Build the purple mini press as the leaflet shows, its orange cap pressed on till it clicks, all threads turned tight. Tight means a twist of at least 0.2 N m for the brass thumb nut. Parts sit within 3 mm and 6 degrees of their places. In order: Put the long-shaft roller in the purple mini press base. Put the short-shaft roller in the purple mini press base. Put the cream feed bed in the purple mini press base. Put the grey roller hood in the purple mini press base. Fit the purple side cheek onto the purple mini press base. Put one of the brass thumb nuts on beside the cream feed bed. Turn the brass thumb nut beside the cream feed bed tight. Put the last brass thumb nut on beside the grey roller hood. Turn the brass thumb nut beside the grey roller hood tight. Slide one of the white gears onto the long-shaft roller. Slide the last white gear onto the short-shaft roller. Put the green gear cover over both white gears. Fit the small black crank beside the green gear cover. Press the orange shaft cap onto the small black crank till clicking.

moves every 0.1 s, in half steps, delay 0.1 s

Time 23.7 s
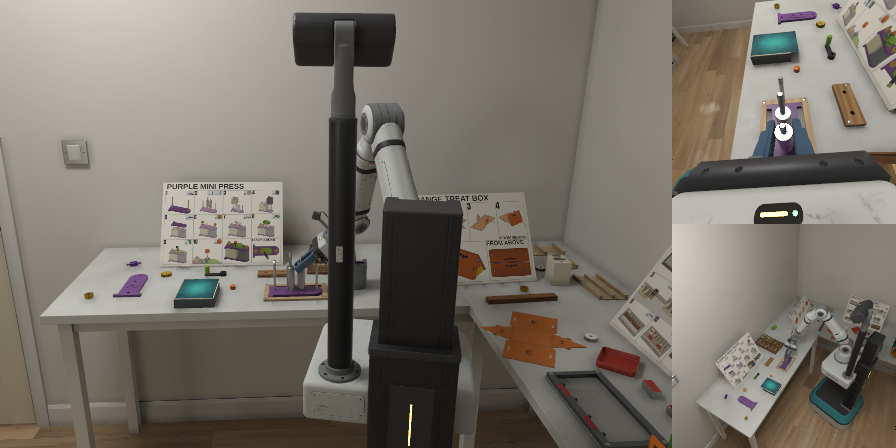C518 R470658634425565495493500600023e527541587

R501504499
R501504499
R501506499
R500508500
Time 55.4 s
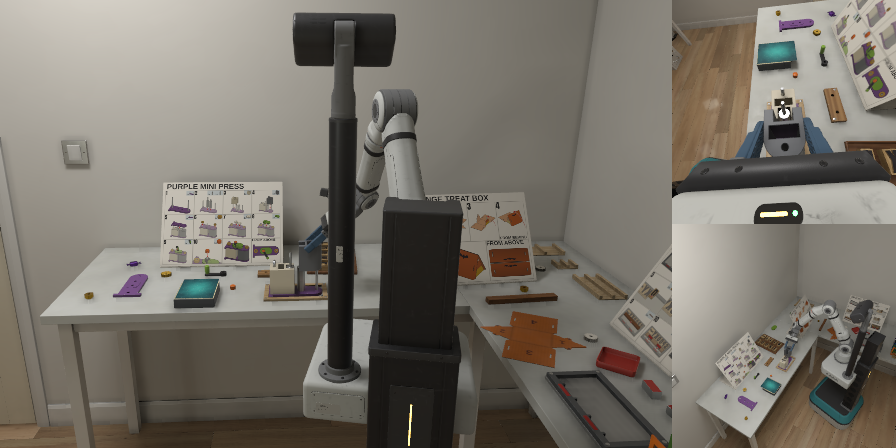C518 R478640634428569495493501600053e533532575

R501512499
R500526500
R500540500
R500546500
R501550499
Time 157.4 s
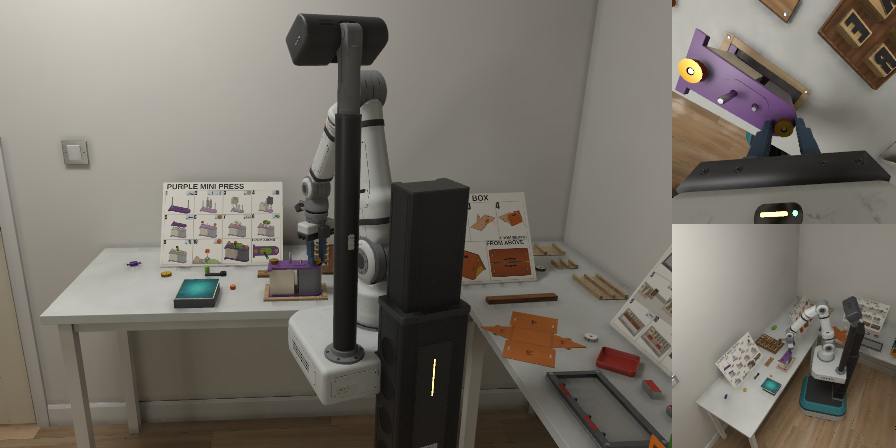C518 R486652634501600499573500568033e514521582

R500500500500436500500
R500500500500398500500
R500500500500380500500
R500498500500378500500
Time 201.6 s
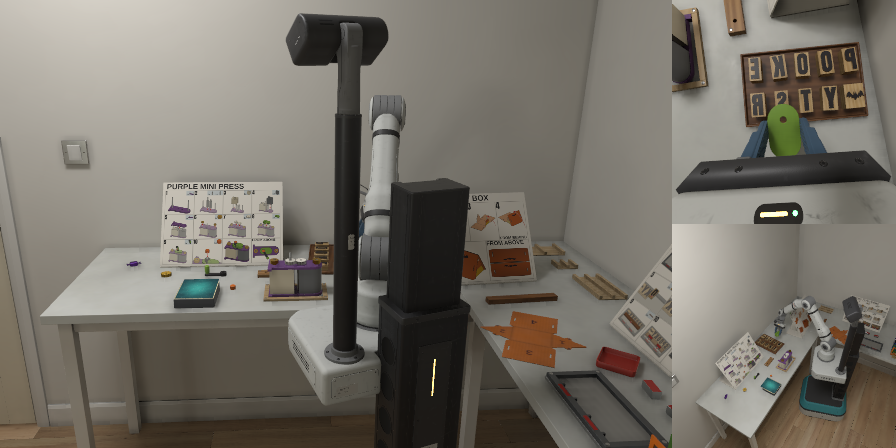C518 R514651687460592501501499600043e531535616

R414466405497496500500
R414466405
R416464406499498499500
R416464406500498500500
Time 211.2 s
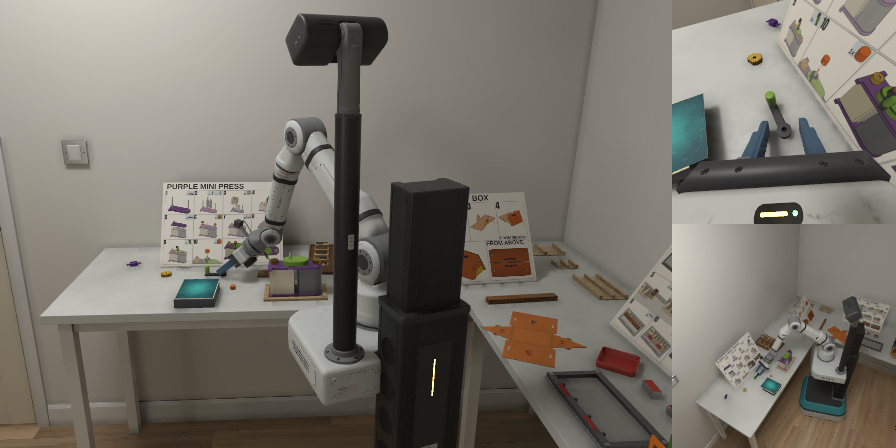C518 R406674668426564520527501596042e477554620

hold
R500502500
R500500500
R500500500500500500460
R500500500500500500460
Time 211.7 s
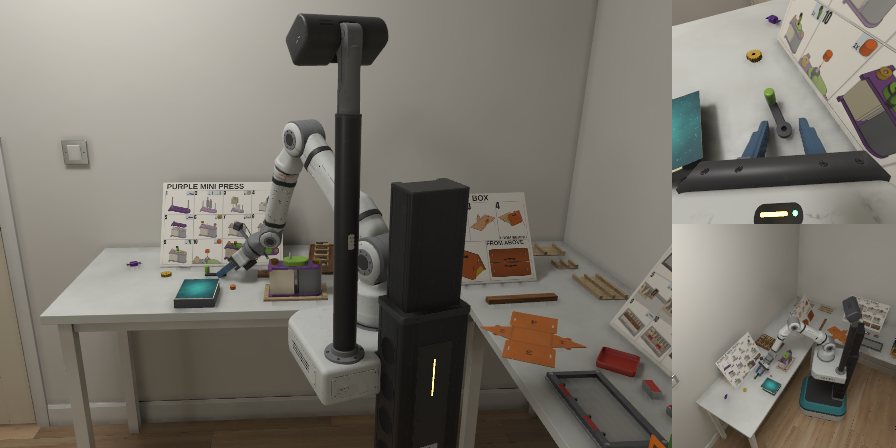C518 R405675668426564520527501596042e477555621

R500500500500500500460
R500500500500500500468
hold
hold
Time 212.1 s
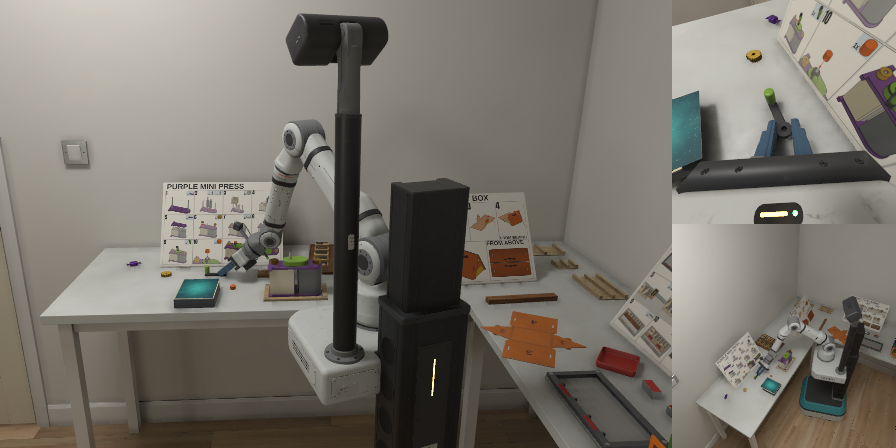C518 R405675668426564520527501596020e477555621

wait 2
R503482497500496500500
R507464493500492500500
R519452485501478501500
R530452474503464503500
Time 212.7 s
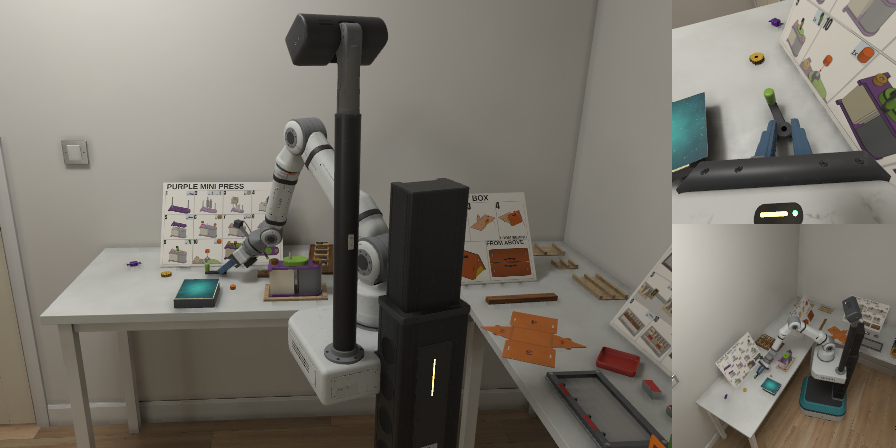C518 R407669666425564515520500598020e480551619

R543454465501450504500
R551454458498442504500
R555456454498438504500
R558458454499436501500
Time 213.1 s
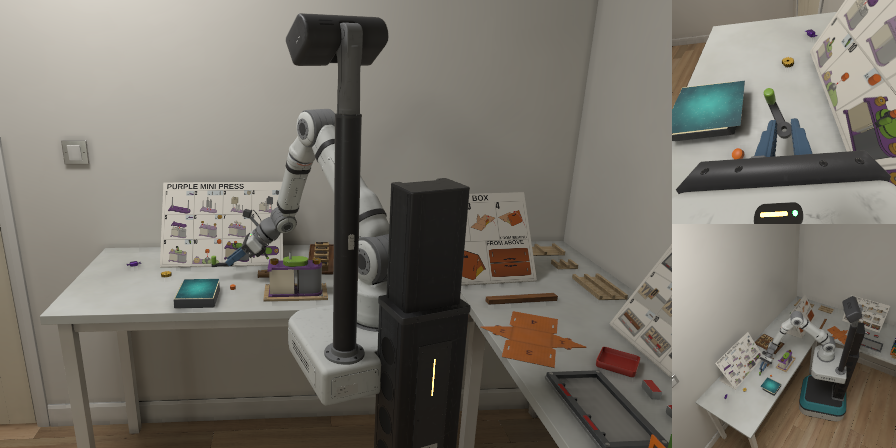C518 R416661659422562490488500599020e489547620

R561460451500436500500
R562458452500436500500
R562458452499438499500
R562458452499436499500
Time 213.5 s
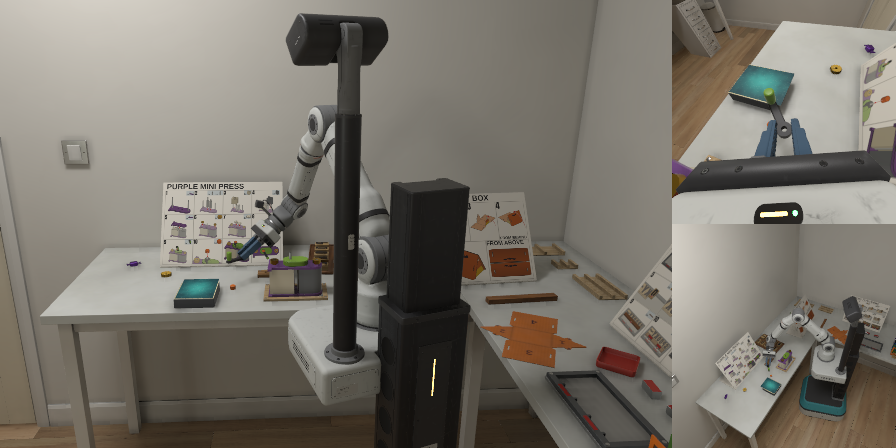C518 R428652650434562458446499584020e495544620

R564462454500436500500
R565462455500436500500
R566462457499436499500
R566464457499436499500
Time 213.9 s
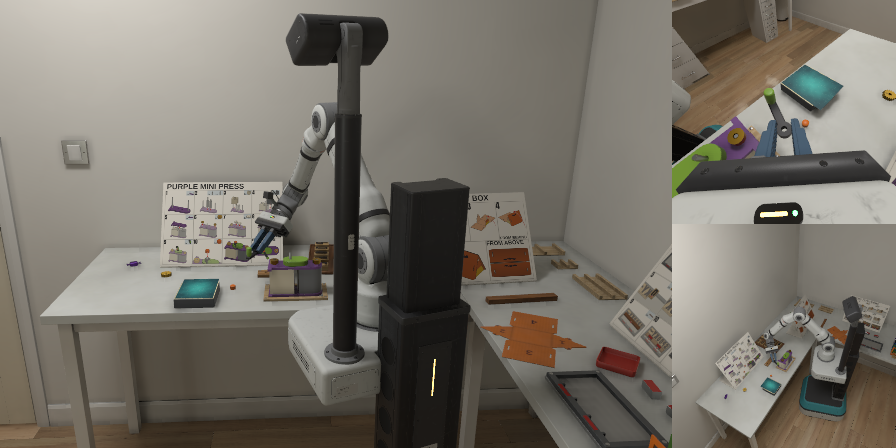C518 R442644640459562434415500553020e496543619

R568466458500436500500
R569466460501438499500
R569470462501440499500
R565476467501444499500
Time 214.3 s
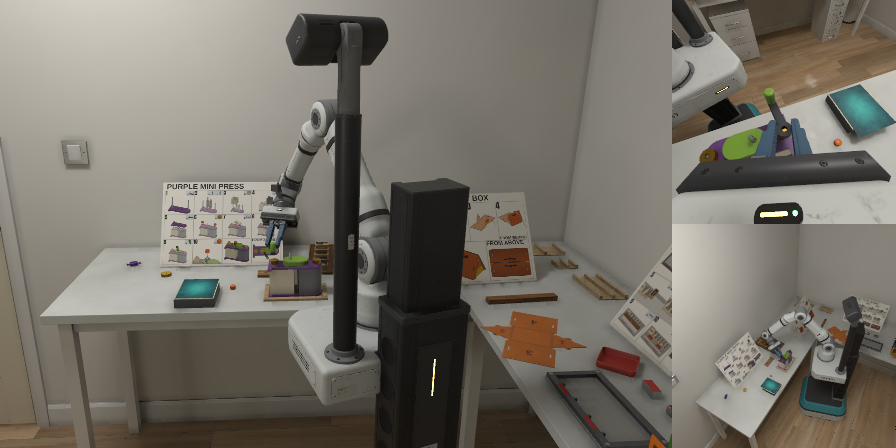C518 R456637632491563423401500512020e495539614

R555488473501454499500
R543498479501464499500
R527508485501478499500
R514514492500488500500
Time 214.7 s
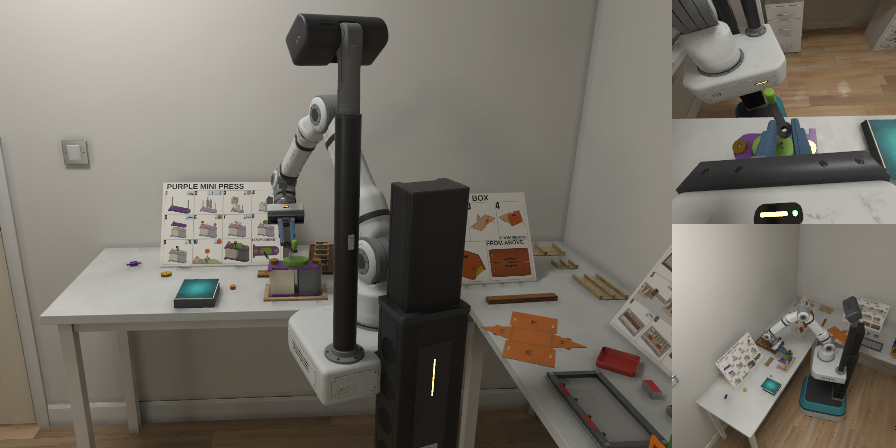C518 R466635627514564425402501482020e495537611

hold
hold
R500500500
hold
hold
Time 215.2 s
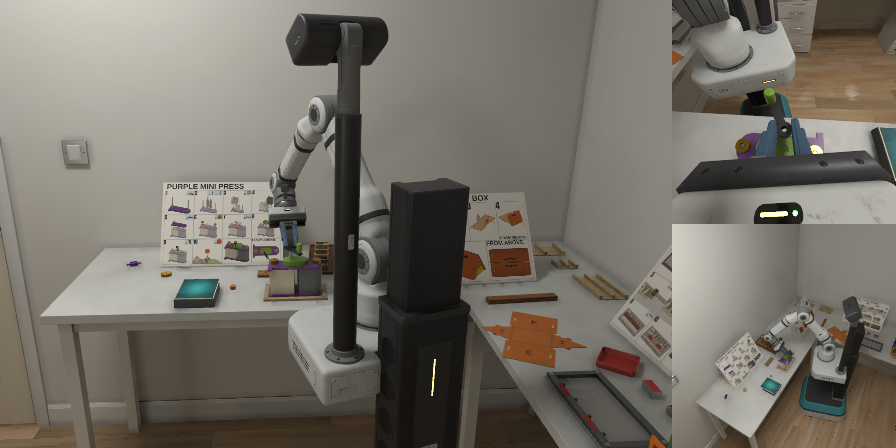C518 R467637627517564425402500479020e494538611

R500500503
R498502507
R497502508
R497502508
R500502508
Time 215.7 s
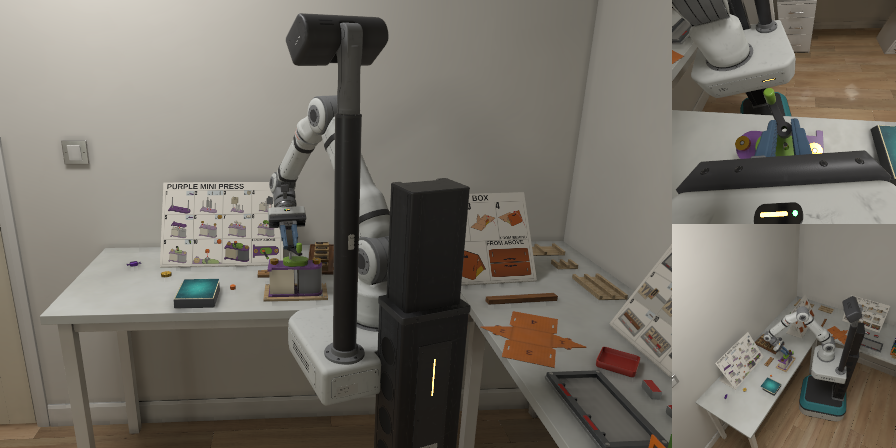C518 R467637628517564425402500479020e494539612

R500502508
R498504510501500499500
R497504508
R497504508
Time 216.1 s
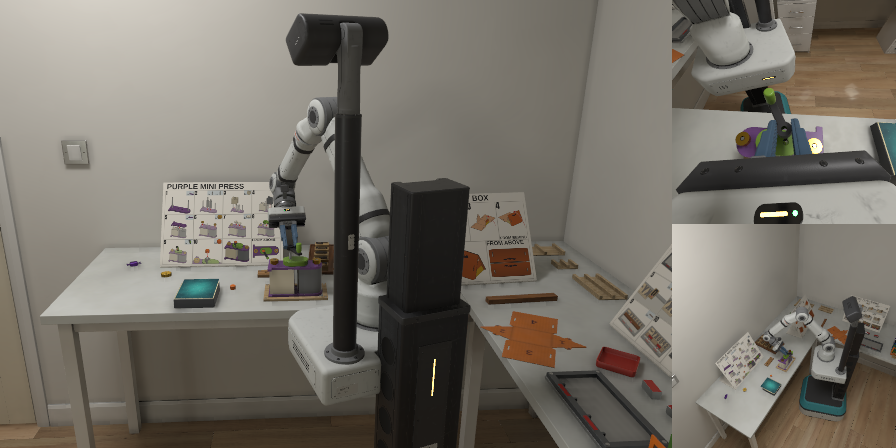C518 R466638630517564425402501479020e493540613

R498506507
R500508506
R500508503
R499508501
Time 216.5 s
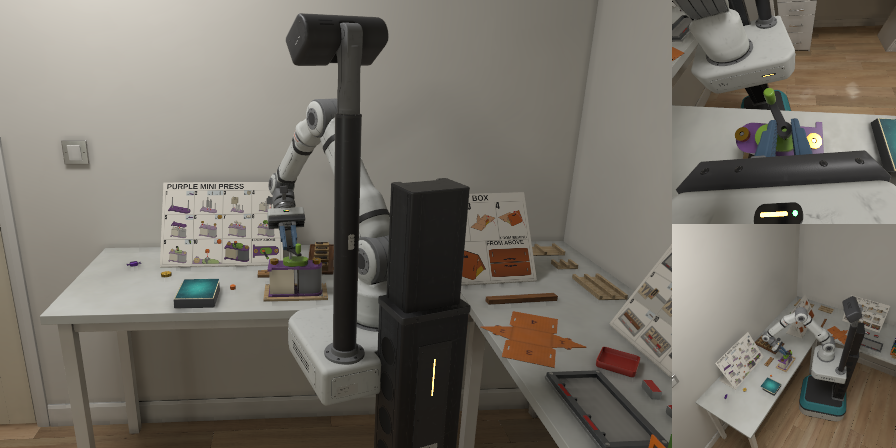C518 R466640631517564425402501479020e492541615

R499508501
R500508500
R500506500
R500504500
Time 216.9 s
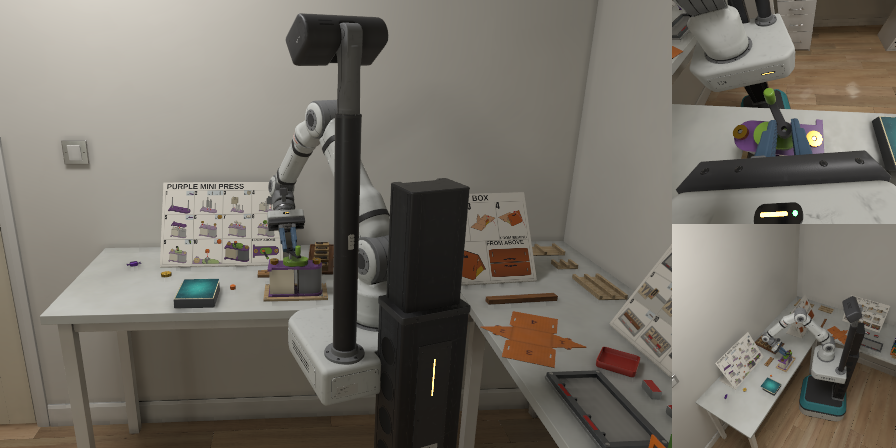C518 R466641632517564425402501479020e492542615

R500504500
R500506500
R500508500
R500510500
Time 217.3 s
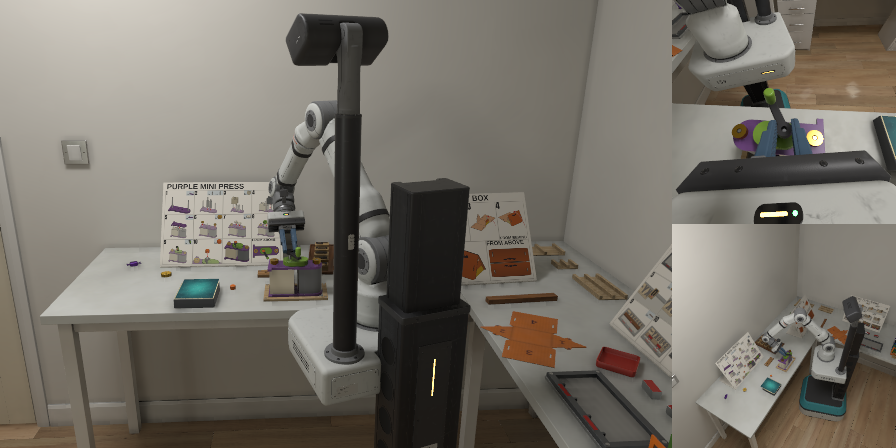C518 R466642632517564425402501479020e492542616

R500510500
R501510499
R500510500
R500510500
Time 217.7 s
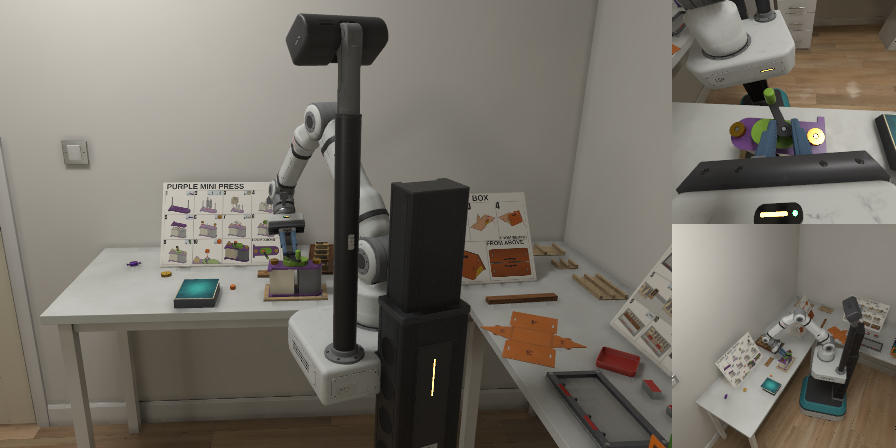C518 R466645632517564425402501479020e491543617

R500510500
R500508500
R500504500
hold
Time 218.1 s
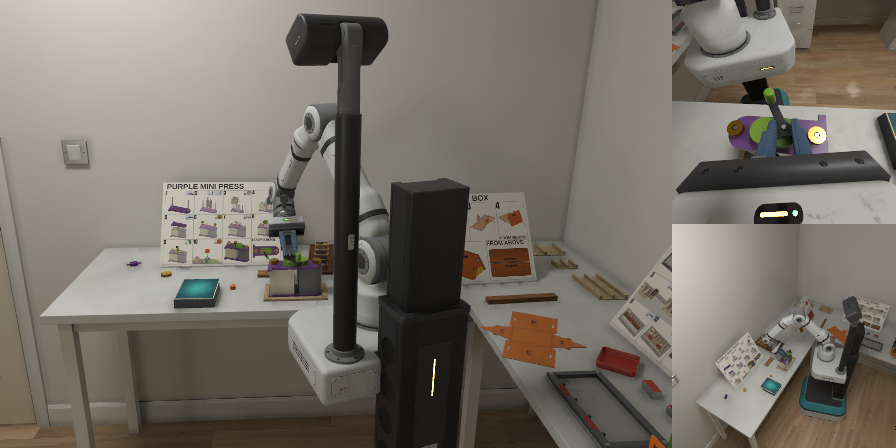C518 R466646632517564425402501479020e491544618

hold
R500500500500500500500
hold
hold
hold
R500500500500500500514
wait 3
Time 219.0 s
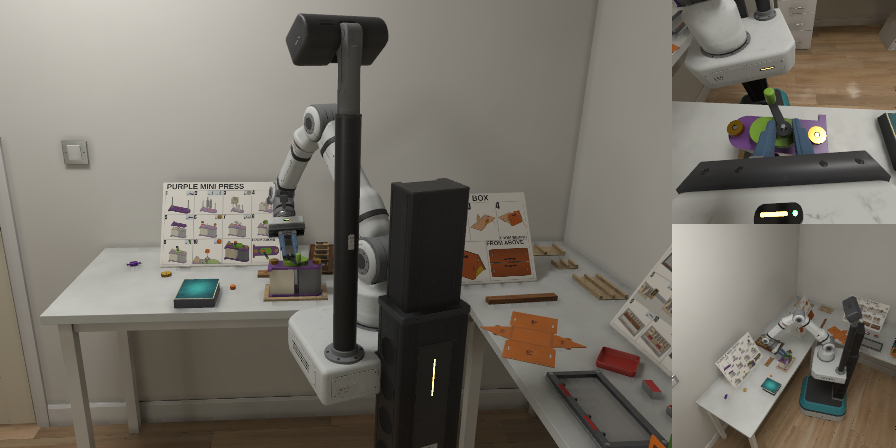C518 R466646632517564425402501479032e491544618

hold
hold
R500482500
R496464498501502501507
R476456501501516501500
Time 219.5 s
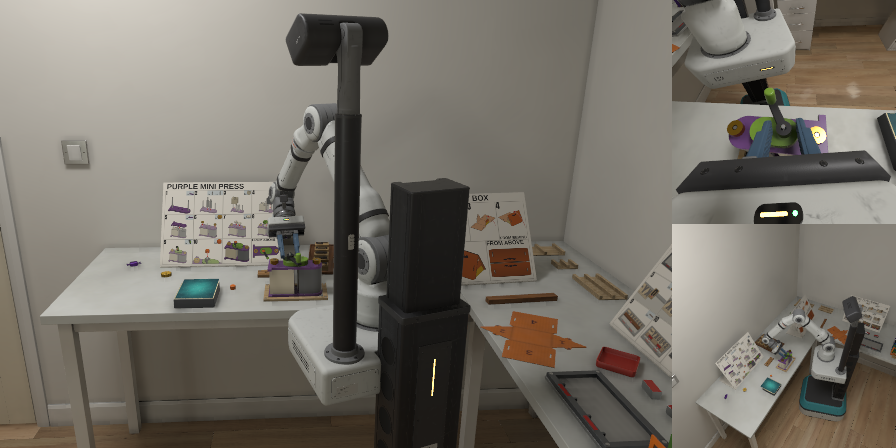C518 R466644632517564425402501479034e492542616

R453458503501534501500
R433476508504550502500
R421494509507560502500
R418514512507564499500
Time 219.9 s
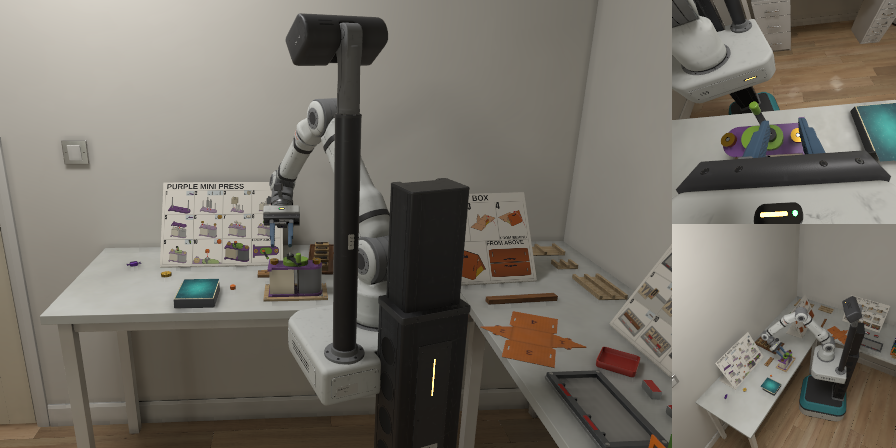C518 R455638632496566425400500505041e494540614

R419528516507566499500
R420540517509566497500
R423546518510566496500
R427554519510566493500
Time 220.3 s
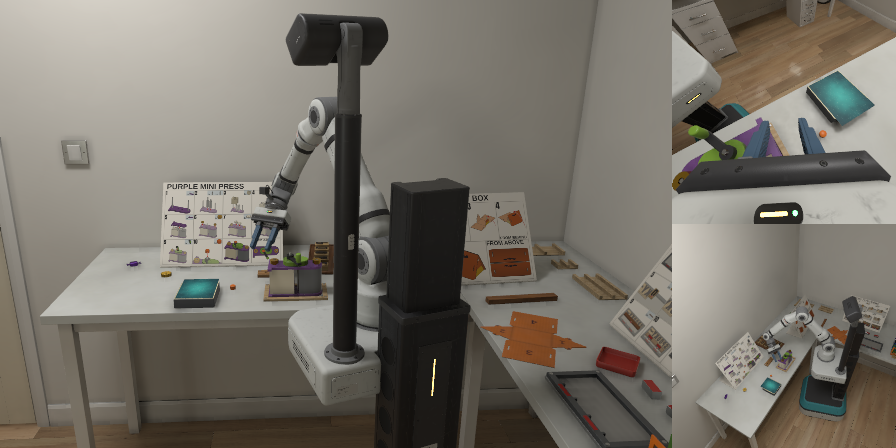C518 R438644635466571438413501549041e493539613

R433558519512566492500
R443556518512562489500
R451552516509556489500
R463550513507544490500
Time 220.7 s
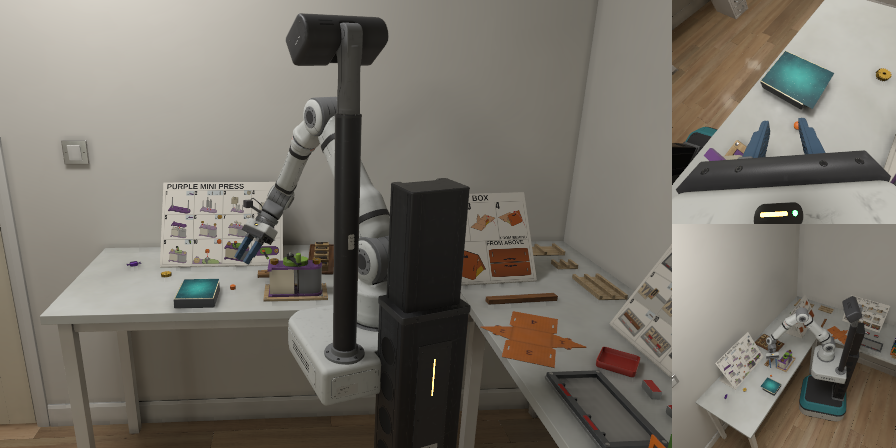C518 R425655639448577463443501582041e490539610

R471550510506534492500
R484540507503520494500
R494528503502510496500
hold
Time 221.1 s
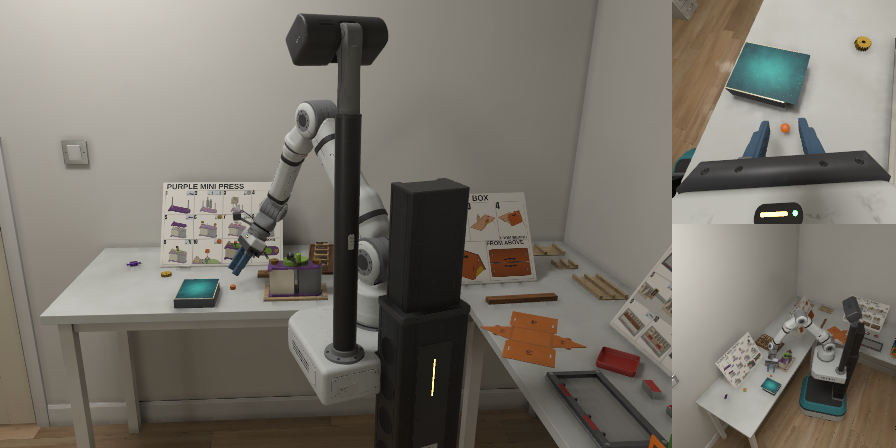C518 R420664641446581476461501592041e485542611

R501504499
hold
hold
R500500500
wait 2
R496514498
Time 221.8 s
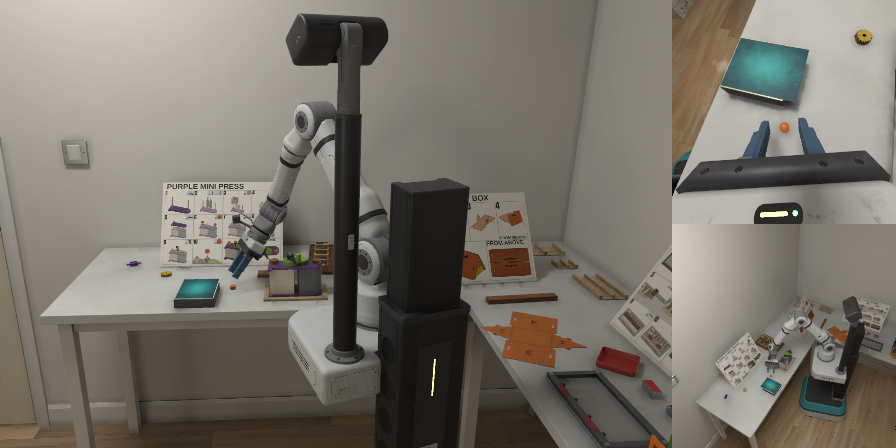C518 R420665641447581477462501592041e485542611

R492528494
R492540494
R493540496
R494532497
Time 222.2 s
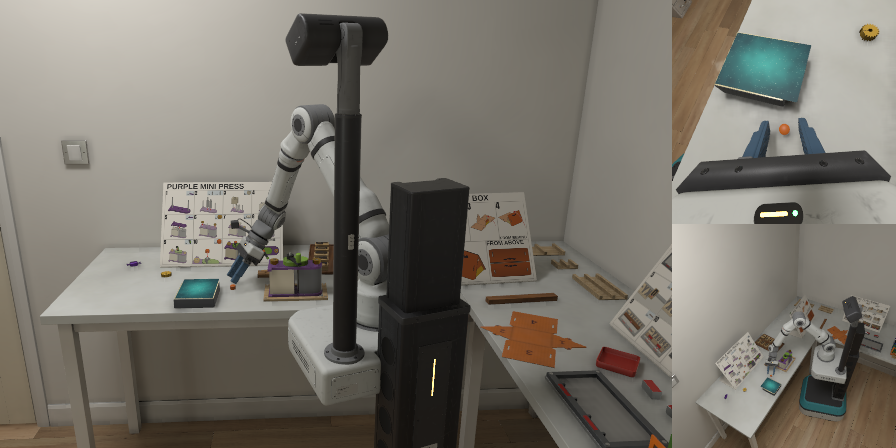C518 R419672640447581477461501592041e481546614

R496520498
R500510500
hold
hold
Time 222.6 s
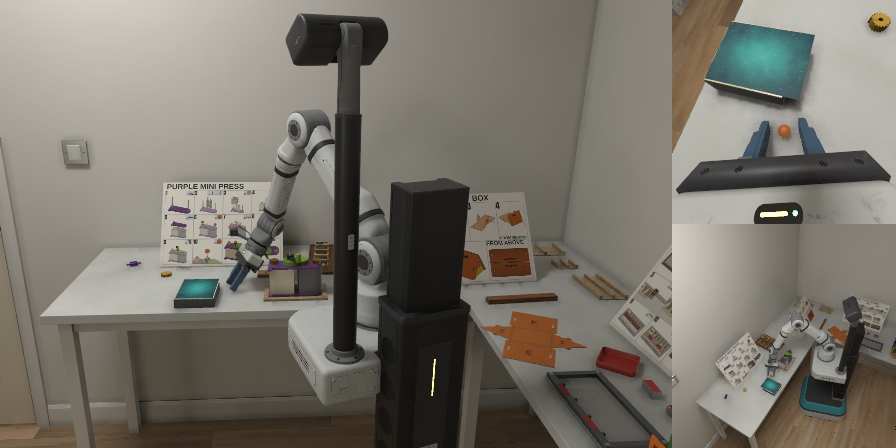C518 R418675640447581477461501592041e480548615

R500498500501500501460
hold
hold
hold
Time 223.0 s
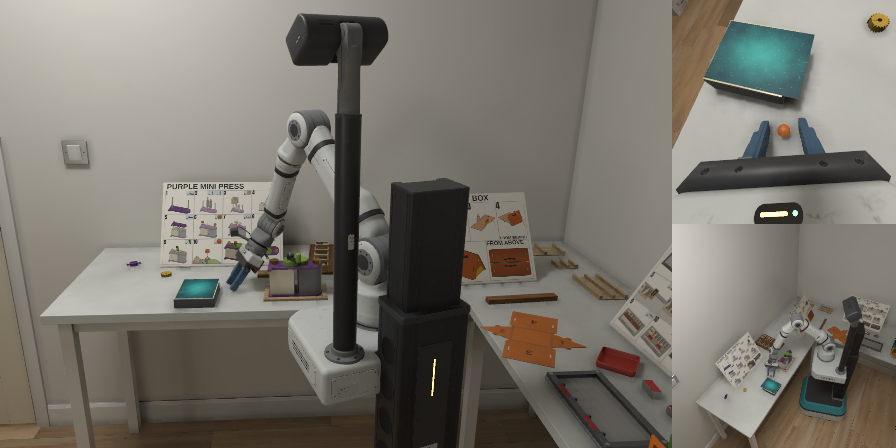C518 R418675640446581478461500592036e480548615

hold
hold
hold
hold
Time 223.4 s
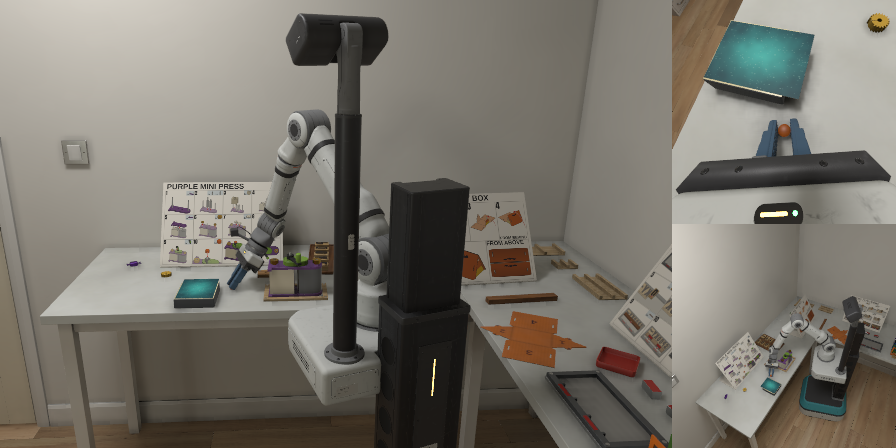C518 R418675640446581477461500592017e480548615

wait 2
R501486499
R500468500
R495448510500502500500
R492436518499504501500
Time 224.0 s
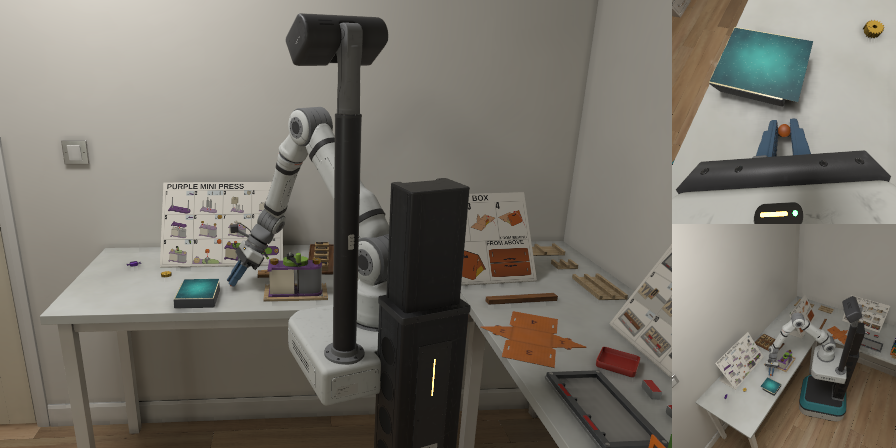C518 R418670641446581478462500592017e482545613

R501422521499506501500
R517414515
R542418501
R566430485
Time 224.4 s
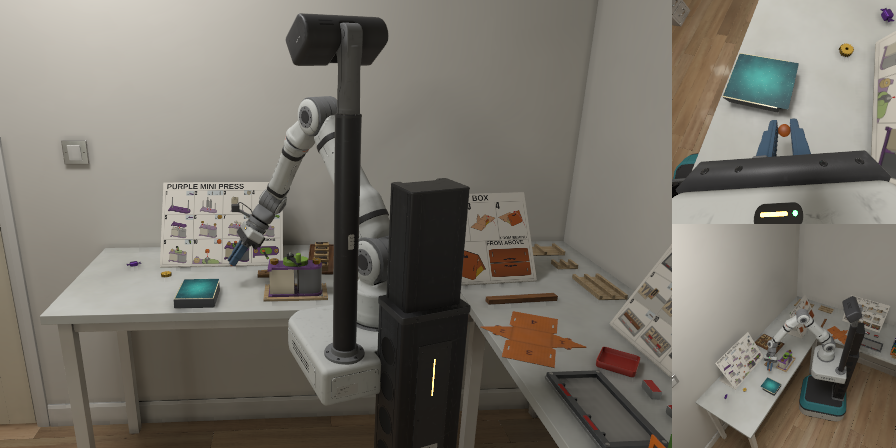C518 R421653644445581479464500593017e491536606

R581444478
R590452476500498500500
R591458474499496499500
R591460469
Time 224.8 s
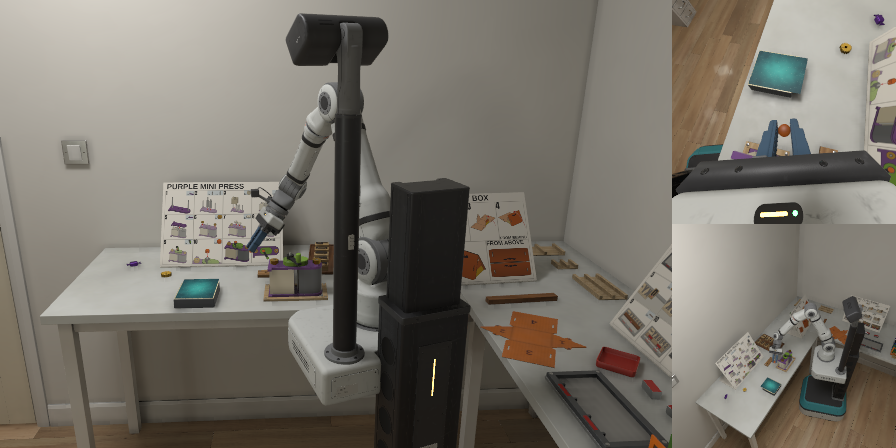C518 R439642639445581479464500593017e504527596

R586466466
R577472466500498497500
R565484469500496497500
R550496475
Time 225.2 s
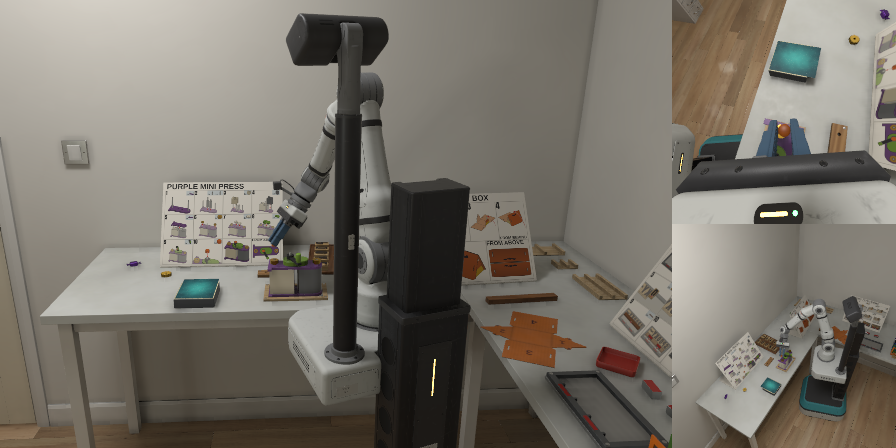C518 R455636632446581478462500593017e514522586

R532508484
R514512492
R504510499
hold
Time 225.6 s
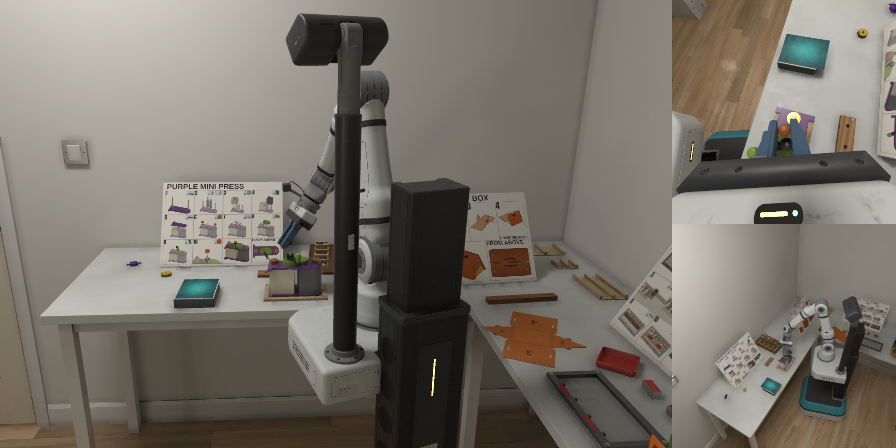C518 R459638630446581477462501592017e516522585

hold
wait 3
R504500502
R508502503
R510502505
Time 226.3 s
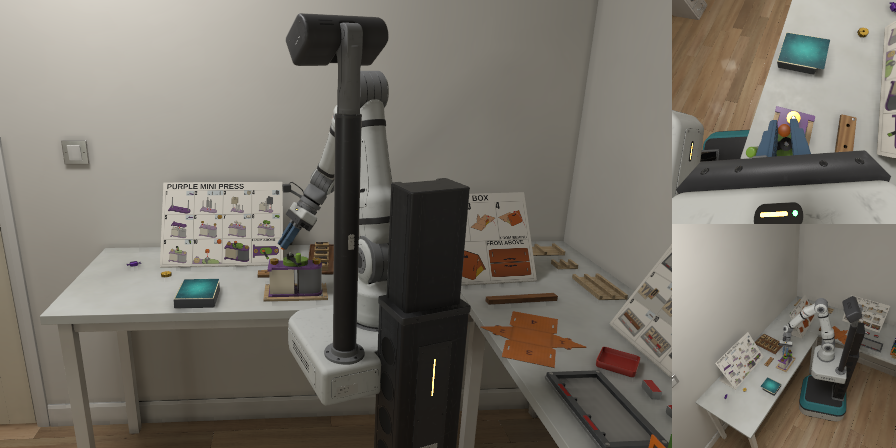C518 R460638630446581477462501592017e516522585

R510504505
R508504503
R508504503
R508504503
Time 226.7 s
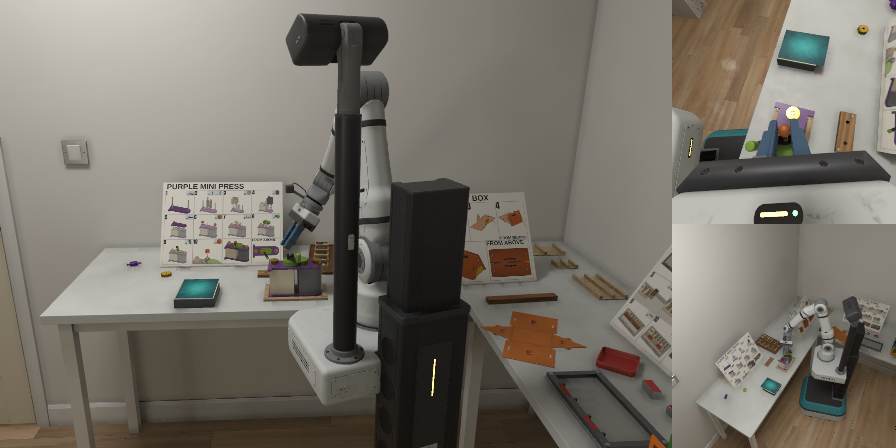C518 R462639631446581477462501592017e516522586

R508504503
R508506503
R506508503
R504510502
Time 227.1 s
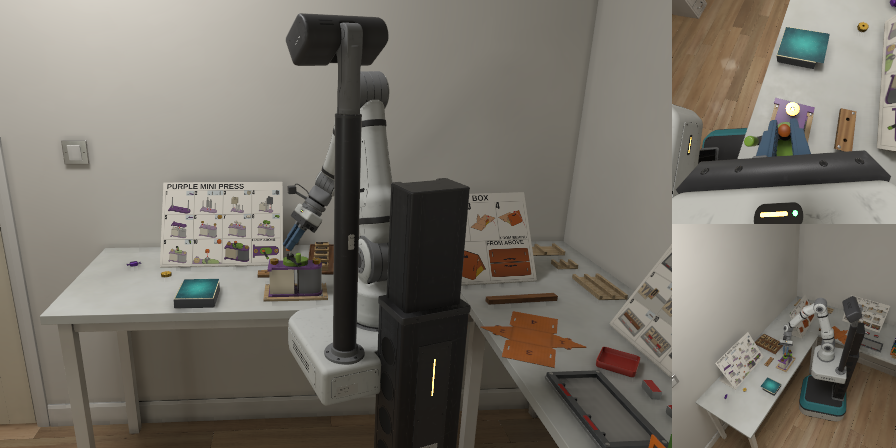C518 R464640632446581477462501592017e516522588

R503508500
R500508500
R500508500
R500506500
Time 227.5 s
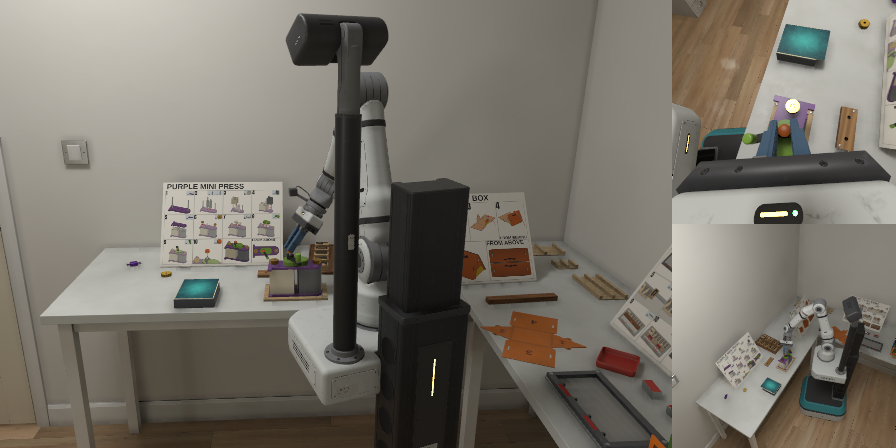C518 R464642632446581477462501592017e516523589

R500504500
hold
R500504500
R500506500
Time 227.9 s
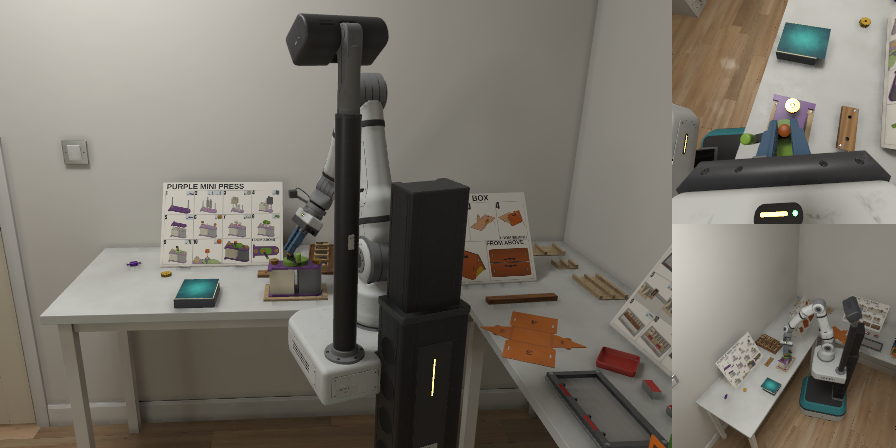C518 R464643632446581477462501592017e515523590

R500508500
R500508500
R500500500
hold
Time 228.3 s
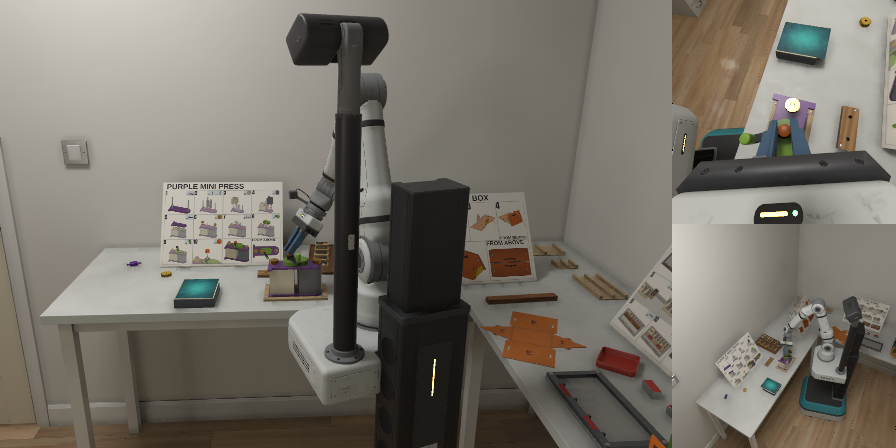C518 R464643632446581477462500592017e515523590

hold
hold
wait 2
R501496499
R501496499501500501500
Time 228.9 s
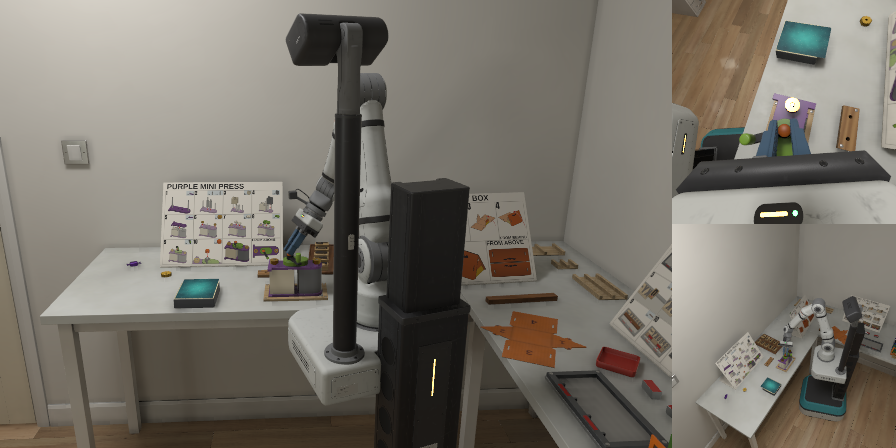C518 R464643632446581477462501592017e515523590

hold
hold
hold
R500496500500500500514
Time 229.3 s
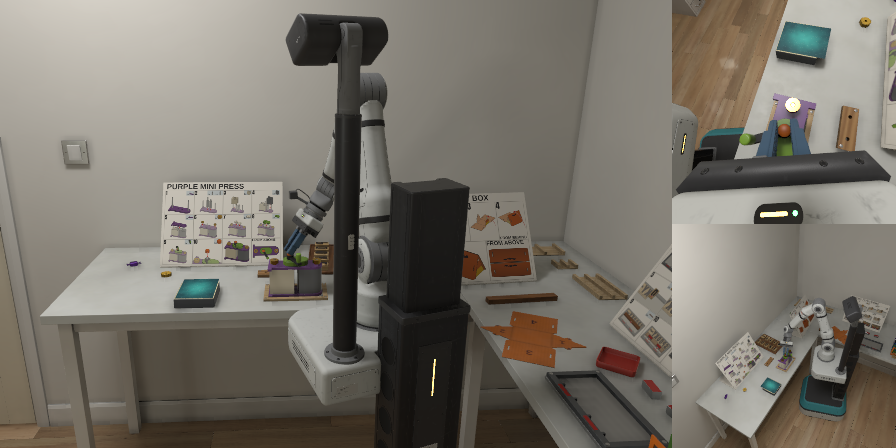C518 R464643632446581478462500592017e515523590

hold
hold
hold
hold
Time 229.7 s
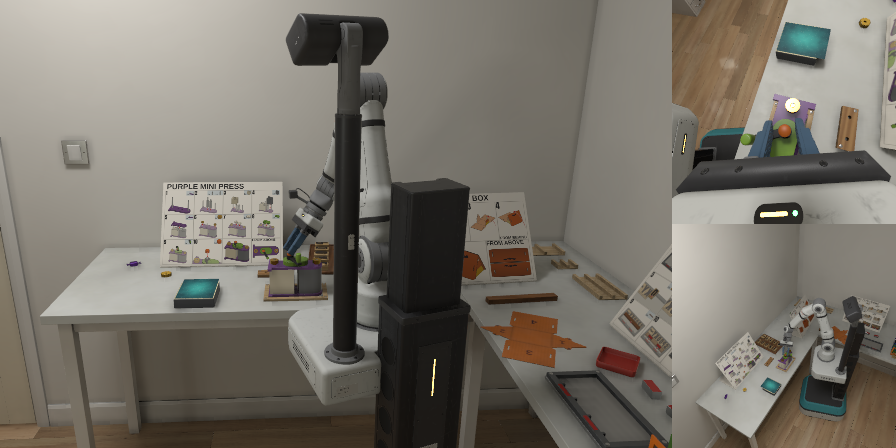C518 R464643632446581478462500592031e515523589

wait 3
R500486500
R501468501499500501500
R513452505497500506500
R525442509497500511540
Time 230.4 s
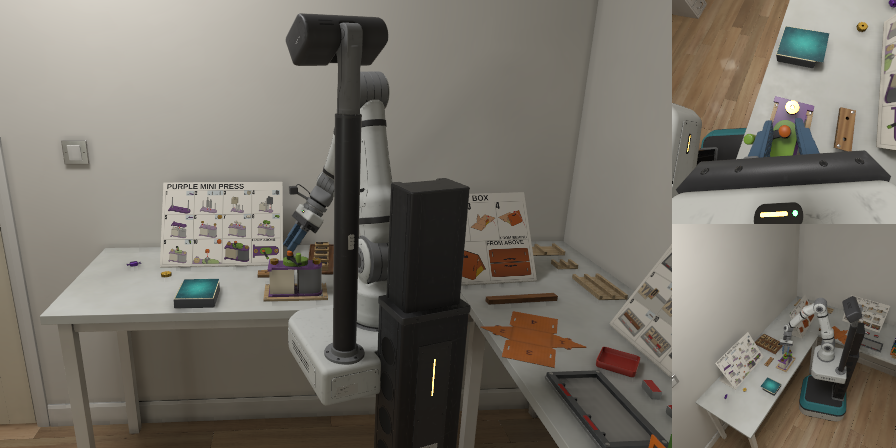C518 R465637632445580477462500592031e517522586

R545436518494500517540
R562432524492498521540
R566436526491498522540
R562438524492500518538
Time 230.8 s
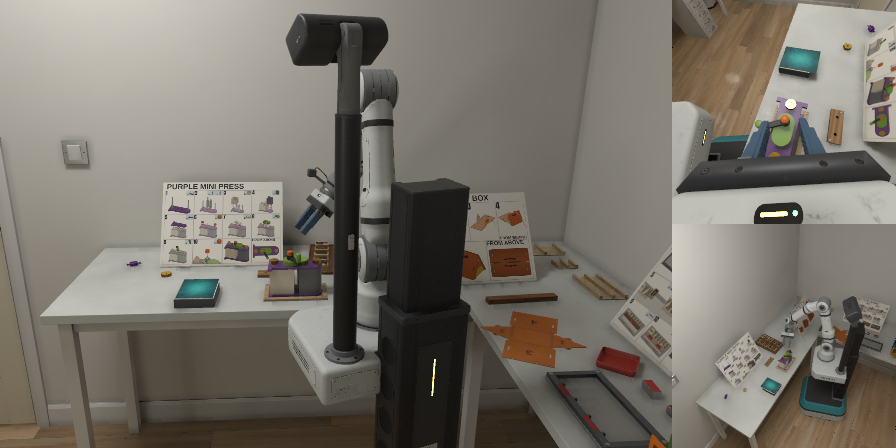C518 R476624637434571473462499592051e523521583

R550450518494500514500
R541462517494500508500
R526476514496500504500
R515486508497500503500
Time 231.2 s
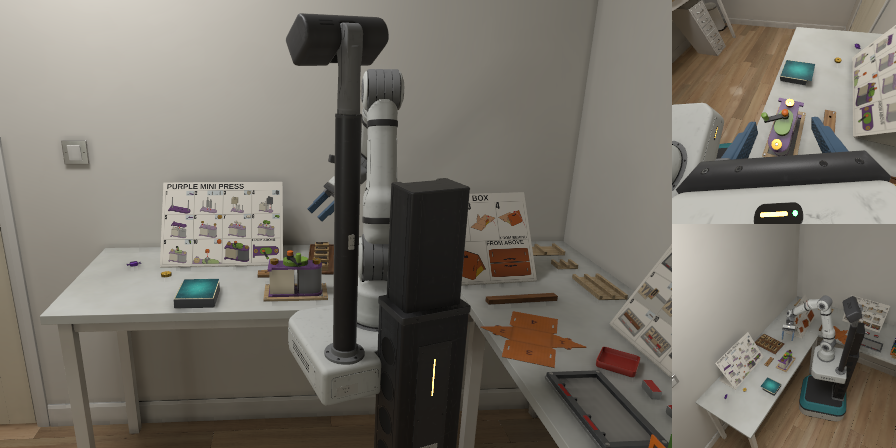C518 R485615640430565471462500593080e526521583

R506492503
R501498501
R500500500
hold
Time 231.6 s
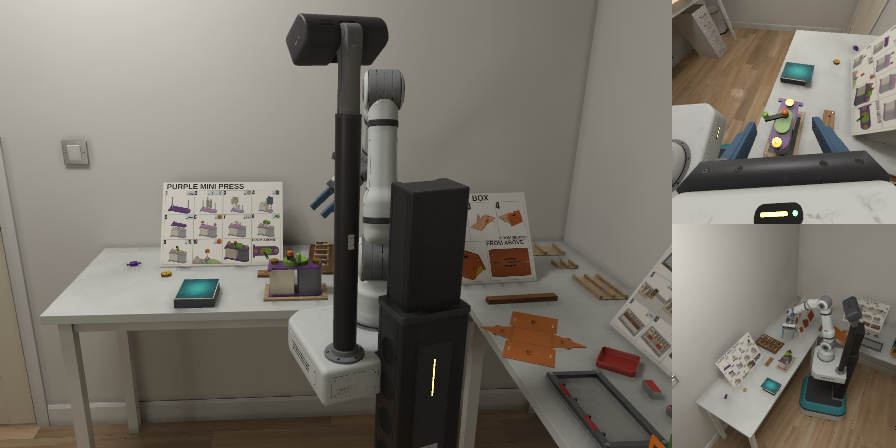C518 R486614641429564471462500593080e526521583

hold
hold
hold
hold
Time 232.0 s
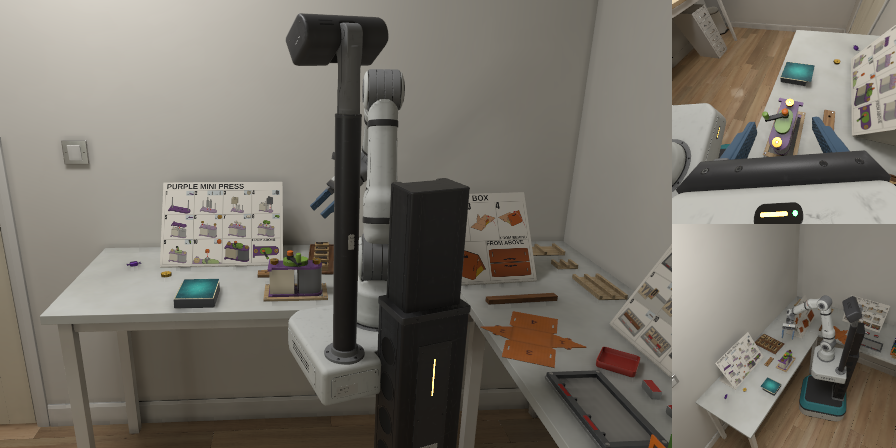C518 R486614641429564471462500593080e526521583

hold
hold
